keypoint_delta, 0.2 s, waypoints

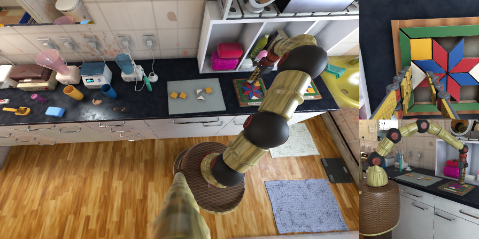R 558 753 609, 0 100 0, 7 0 -100, 30. Camera 812, 0 93 36, 100 0 0

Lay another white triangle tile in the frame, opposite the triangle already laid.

R498500499501500496500500505
